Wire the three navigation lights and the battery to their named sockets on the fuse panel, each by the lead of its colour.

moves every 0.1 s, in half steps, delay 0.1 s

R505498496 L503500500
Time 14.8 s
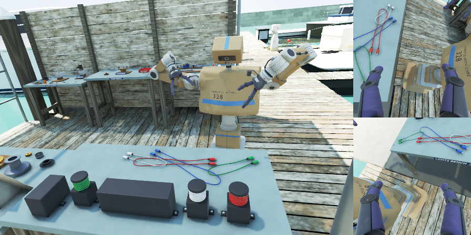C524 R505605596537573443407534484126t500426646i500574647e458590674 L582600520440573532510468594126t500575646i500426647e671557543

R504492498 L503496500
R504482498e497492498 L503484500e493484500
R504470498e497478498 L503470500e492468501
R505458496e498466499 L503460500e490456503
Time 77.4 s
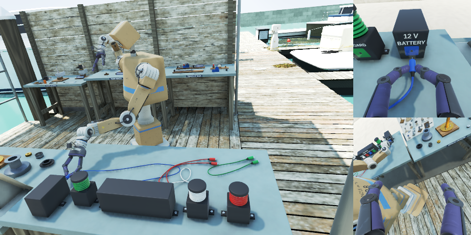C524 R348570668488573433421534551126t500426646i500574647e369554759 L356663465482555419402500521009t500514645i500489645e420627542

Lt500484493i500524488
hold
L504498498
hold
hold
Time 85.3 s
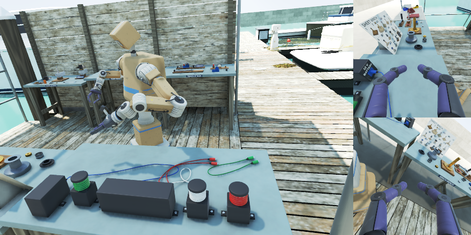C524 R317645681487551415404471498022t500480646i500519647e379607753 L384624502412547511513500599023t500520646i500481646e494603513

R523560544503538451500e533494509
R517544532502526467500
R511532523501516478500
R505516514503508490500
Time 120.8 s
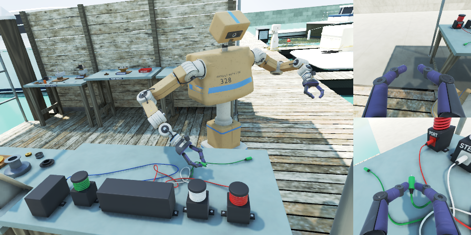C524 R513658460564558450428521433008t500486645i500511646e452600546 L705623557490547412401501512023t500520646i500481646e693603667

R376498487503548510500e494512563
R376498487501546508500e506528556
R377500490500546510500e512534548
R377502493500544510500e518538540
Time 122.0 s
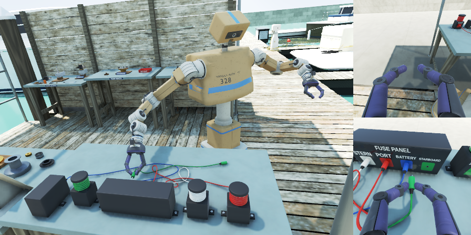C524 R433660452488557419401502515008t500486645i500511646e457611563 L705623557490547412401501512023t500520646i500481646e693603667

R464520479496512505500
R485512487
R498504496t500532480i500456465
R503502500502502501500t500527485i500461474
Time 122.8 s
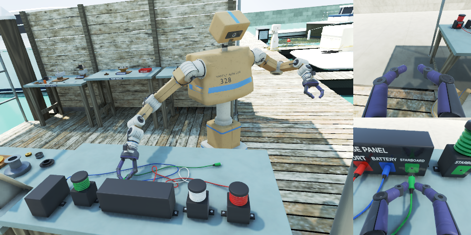C524 R428663449482556419402500521009t500485645i500511646e458613559 L705623557490547412401501512023t500520646i500481646e693603667

hold
hold
hold
R504496498
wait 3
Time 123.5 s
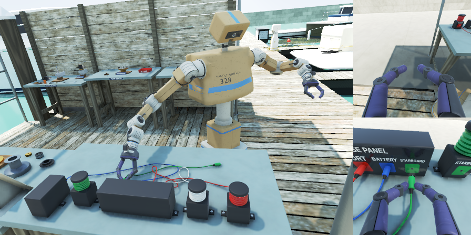C524 R428663449482556419402500521009t500485645i500511646e458613558 L705623557490547412401501512023t500520646i500481646e693603667

R503500492
R502502487
R500504480
R499504477
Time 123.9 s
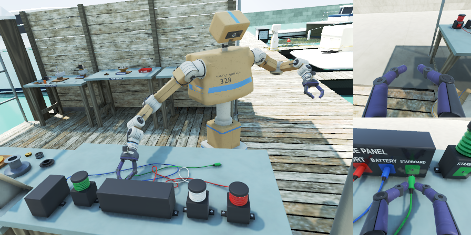C524 R427664446482556419402500521009t500485645i500511646e458613555 L705623557490547412401501512023t500520646i500481646e693603667

R500500480
R501498486498500499500
R501496488
R501496488
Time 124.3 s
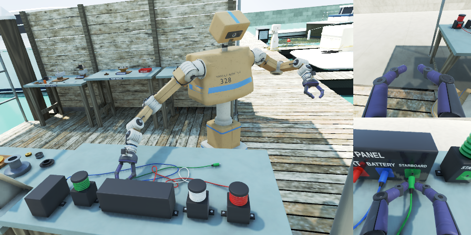C524 R426664443483555419402500521009t500485645i500511646e459613551 L705623557490547412401501512023t500520646i500481646e693603667

R501498488
R501498486
R500496483t500521490i500471484
R501496481t500525487i500466479
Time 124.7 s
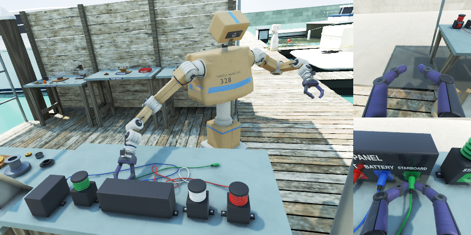C524 R426664441483556419402500521009t500485645i500511646e459612549 L705623557490547412401501512023t500520646i500481646e693603667

R499494477t500528484i500462475
R499494474499502502500t500531482i500459471
R501496478t500533479i500455465
R501496478t500534478i500453462
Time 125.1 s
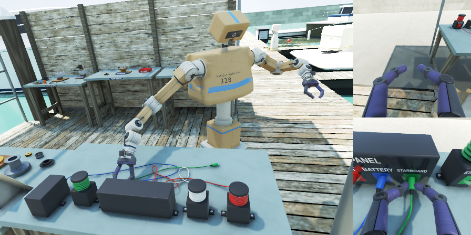C524 R426664440482556419402500522008t500487644i500511645e459612546 L706623557490547412401501512023t500520646i500481646e693603667

Ri500453463
hold
R500496480
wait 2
R503496490
R504494498
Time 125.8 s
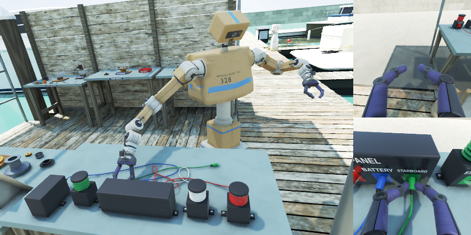C524 R426664440482556419402500522007t500487644i500511645e459612546 L705623557490547412401501512023t500520646i500481646e694602667

R504494501
R506494502
R506494502
R506494502
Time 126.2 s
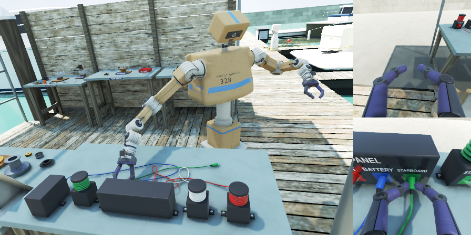C524 R426664440482556419402500522008t500487644i500511645e459612548 L705623557490547412401501512023t500520646i500481646e693603667

hold
hold
R506494499t500518491i500472485
R505494496500498500500t500501500i500499500
Rt500498500i500502500
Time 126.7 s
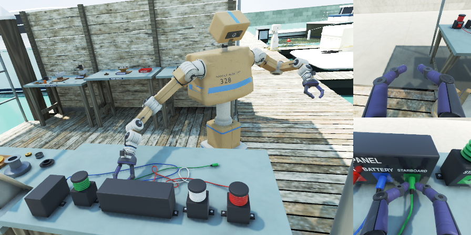C524 R426664440482556419402500522009t500486645i500512646e459612548 L705623557490547412401501512023t500520646i500481646e693603667

R504494498t500496500i500503500
R504490501
R507482507500498500500t500498500
R522470521500494500500t500501500i500502500
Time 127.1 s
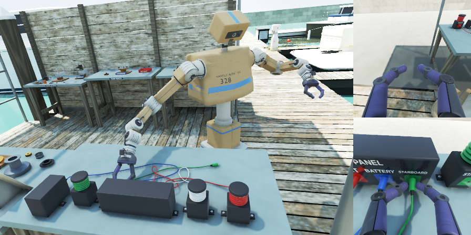C524 R426662440483555419402500521016t500482645i500515646e459612549 L705623557490547412401501512023t500520646i500481646e693603667

R542460530500488500500t500500501i500504500e482488542
R575462532500472500500t500499501e482482546
R603470528500456500500t500498501
R619478517502446501500t500498500
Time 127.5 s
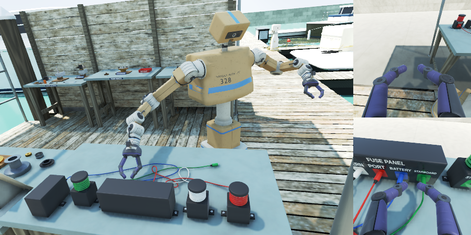C524 R441654446498555417400500502020t500482646i500519646e455609559 L705623557490547412401501512023t500520646i500481646e693603667

R623488504502440501500t500498500
R627492495500438500500
R626496492501438498500
R630496495501438498500e492470443
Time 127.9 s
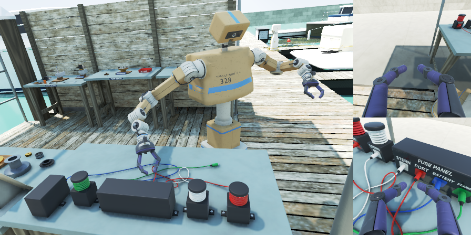C524 R467653446532556424408499461022t500480646i500519646e453605554 L705623557490547412401501512023t500520646i500481646e693603667

R627498498500442500500e494468439
R627500505500444500500
R625502514501444498500
R626502520500446500500
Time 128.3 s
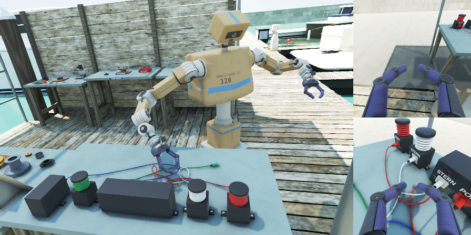C524 R494653448560556443431499427022t500480646i500519646e453600542 L705623557490547412401501512023t500520646i500481646e693603667

R622502526502448501500
R624502533502448501500
R620502535500450500500
R620502535500452500500
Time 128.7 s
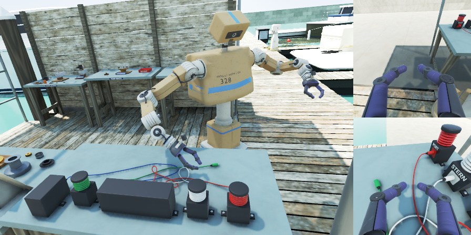C524 R520654455576556468462499408022t500480646i500519646e457598530 L705623557490547412401501512023t500520646i500481646e693603667

R620502535500452500500
R623504532502450501500
R622504526502452501500
R612502519500458500500
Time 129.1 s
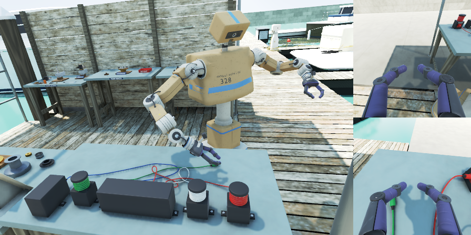C524 R545655462582557496495500400022t500480646i500519646e471601515 L705623557490547412401501512023t500520646i500481646e693603667

R597502513500466500500
R569500508500478500500
R548500505502488501500
R522500504502494501500
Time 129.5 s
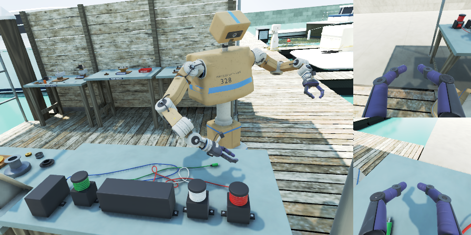C524 R561656465582556511513500401022t500480646i500519646e484602506 L705623557490547412401501512023t500520646i500481646e693603667

R509498501
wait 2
R502500501
hold
B498498500
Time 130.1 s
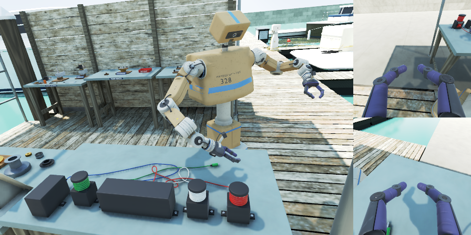C524 R561656465582556512514500401022t500480646i500519646e486602505 L705623557490547412401501512023t500520646i500481646e693603667

B491491499
B482482498
B474473497
B468467497
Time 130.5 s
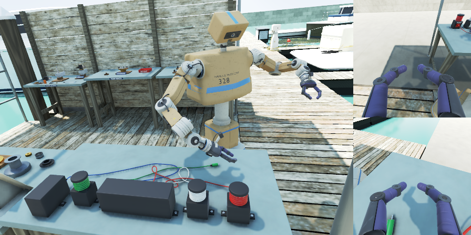C524 R553656467581557512514501401022t500480646i500519646e475602508 L698624558489547412401500512023t500520646i500481646e684603669

B464463496
B462462496
B465464496
B470469497
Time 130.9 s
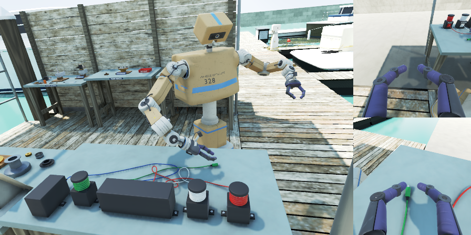C524 R529656473582556511513500401022t500480646i500519646e454602515 L675623563489547412401501513023t500520646i500481646e664603674

B478477498
B487487499
hold
hold
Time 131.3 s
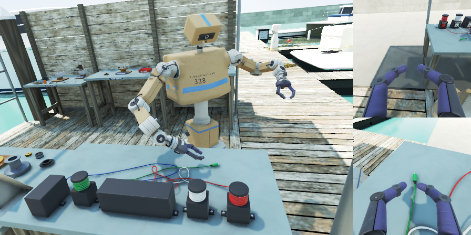C524 R520656476582556510512500401022t500480646i500519646e445602518 L666623565488547413401501514023t500520646i500481646e656603676

hold
hold
hold
hold
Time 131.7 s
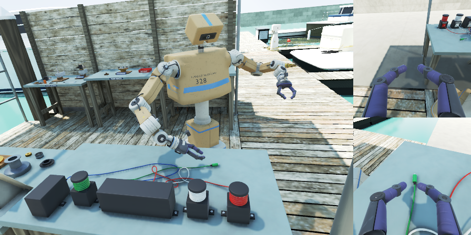C524 R521656476582557510512500401022t500480646i500519646e445602518 L667624565488547413401500514023t500520646i500481646e656603676

hold
hold
R510504503
R522512501
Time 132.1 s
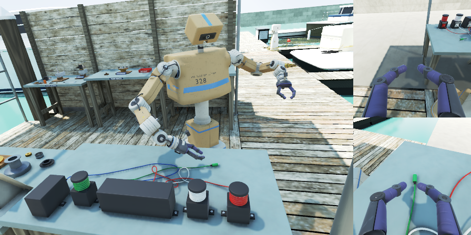C524 R521657476582557510512500401022t500480646i500519646e445602518 L667624565488547413401500514023t500520646i500481646e656603676

R536522499
R543532499500502500500
R544542500
R539546501497502500500
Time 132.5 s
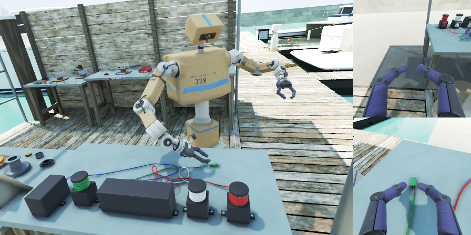C524 R530664475582556510512501401022t500480646i500519646e453606516 L667624565488547413401500514023t500520646i500481646e656603676

R529542501
R513536502
R506522502
R502510501
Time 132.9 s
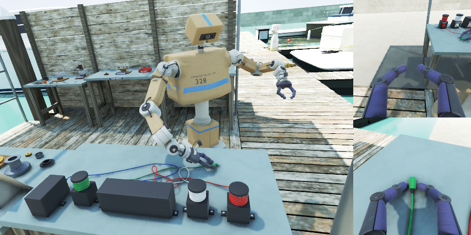C524 R534672475582557509511500401022t500480646i500519646e459608515 L667624565488547413401500514023t500520646i500481646e656603676

R499502502
Rt500500501
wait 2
Rt500504500i500496500
Rt500505500
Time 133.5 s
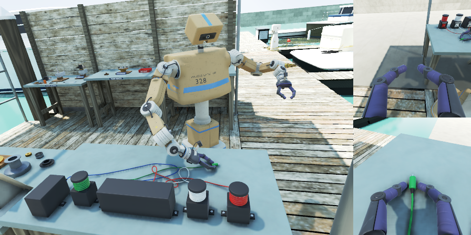C524 R534672475582556509511500401022t500480646i500519646e460608515 L667624565488547413401500514023t500520646i500481646e656603676

Rt500505500
Rt500506500i500496501
Rt500506500i500496501
Rt500506499i500495500
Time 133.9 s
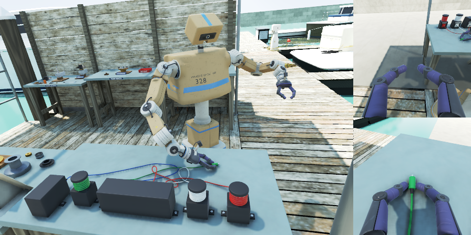C524 R534672475582556509511500401014t500484647i500515647e460608515 L667624565488547413401500514023t500520646i500481646e656603676

Rt500508497i500490496
Rt500522489i500470483
Rt500534478i500455466
Rt500537475i500453461
